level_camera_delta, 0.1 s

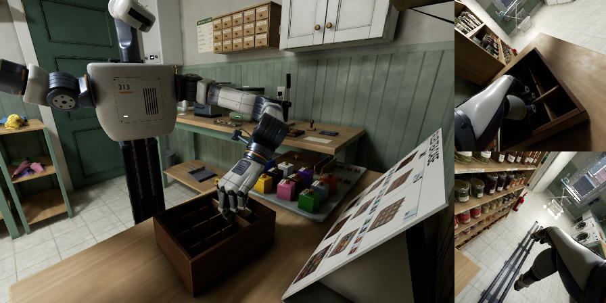R -495 21 318, 0 100 0, -57 0 -82, 96, tips 15 -12 123, 21 106 124, 4 106 125, -13 107 122, -28 104 102. L 7 310 444, -3 100 -4, 77 5 64, 1, tips 16 -38 125, 24 -54 126, 6 -54 126, -10 -42 58, -22 -41 53. Base. Camera 376, 0 32 95, 100 1 0

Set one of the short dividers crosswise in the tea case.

R500500500 L500506500500500500499t502489497i498506498m500504498r500501500l500500500 B500500500
